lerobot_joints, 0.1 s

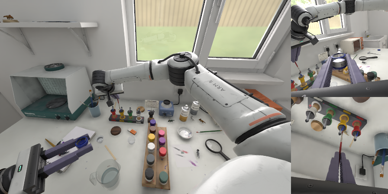R joints 101 20 -112 71 -117 74 -95, 699 -222 210, 55 -36 -75, 47 88 -9, 5. L joints 34 41 -45 102 -45 49 -80, 430 -11 252, 0 -100 0, -100 0 0, 36. Torso joints 334. Base. Head -35 34. Camera 143 -51 582, 68 -47 -56, -57 -82 0
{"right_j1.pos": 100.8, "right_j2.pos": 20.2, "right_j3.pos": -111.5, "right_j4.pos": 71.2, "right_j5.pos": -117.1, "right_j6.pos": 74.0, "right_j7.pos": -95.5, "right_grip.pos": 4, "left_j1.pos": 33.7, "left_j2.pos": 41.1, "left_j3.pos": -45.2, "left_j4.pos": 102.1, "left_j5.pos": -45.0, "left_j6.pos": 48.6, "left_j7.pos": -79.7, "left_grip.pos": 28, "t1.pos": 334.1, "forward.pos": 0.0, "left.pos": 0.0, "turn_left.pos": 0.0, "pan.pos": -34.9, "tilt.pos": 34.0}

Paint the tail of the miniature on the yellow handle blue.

{"right_j1.pos": 101.1, "right_j2.pos": 33.8, "right_j3.pos": -111.0, "right_j4.pos": 89.2, "right_j5.pos": -127.3, "right_j6.pos": 68.3, "right_j7.pos": -75.5, "right_grip.pos": 0, "left_j1.pos": 33.7, "left_j2.pos": 41.1, "left_j3.pos": -45.2, "left_j4.pos": 102.2, "left_j5.pos": -45.1, "left_j6.pos": 48.5, "left_j7.pos": -79.6, "left_grip.pos": 0, "t1.pos": 334.1, "forward.pos": 0.0, "left.pos": 0.0, "turn_left.pos": 0.0, "pan.pos": -34.9, "tilt.pos": 34.0}
